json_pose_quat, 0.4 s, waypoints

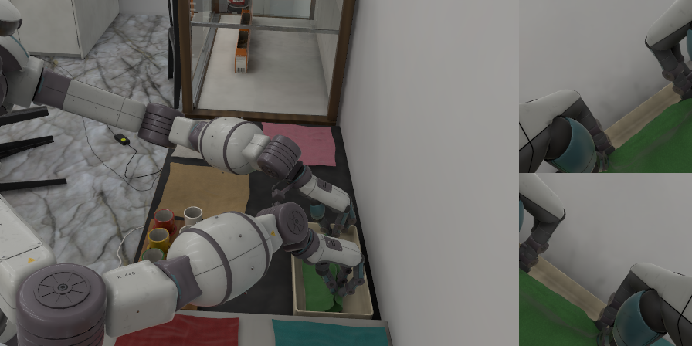R 872 -397 68, 17 -3 -99, 97 -15 17, 0, tips 19 45 154, 30 60 154, 6 61 154. L 912 -230 67, 16 -6 -99, -93 32 -17, 0, tips 14 -54 151, 29 -64 155, 6 -71 152. Base. Camera 483 -1104 927, 21 79 -58, 97 -22 5
{"right": {"position": [0.872, -0.397, 0.068], "rotation": [0.066, 0.757, 0.648, 0.053], "gripper": 0.000, "thumb": [0.019, 0.045, 0.154], "index": [0.030, 0.060, 0.154], "middle": [0.006, 0.061, 0.154]}, "left": {"position": [0.912, -0.230, 0.067], "rotation": [0.047, -0.580, 0.810, -0.068], "gripper": 0.000, "thumb": [0.014, -0.054, 0.151], "index": [0.029, -0.064, 0.155], "middle": [0.006, -0.071, 0.152]}, "base": [0.000, 0.000, 0.000]}

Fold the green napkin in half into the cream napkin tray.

{"right": {"position": [0.898, -0.403, 0.052], "rotation": [0.092, 0.754, 0.646, 0.077], "thumb": [0.025, 0.075, 0.142], "index": [0.028, 0.043, 0.147], "middle": [0.007, 0.052, 0.149]}, "left": {"position": [0.935, -0.236, 0.052], "rotation": [0.068, -0.578, 0.807, -0.100], "thumb": [0.024, -0.076, 0.142], "index": [0.029, -0.043, 0.147], "middle": [0.006, -0.068, 0.151]}}
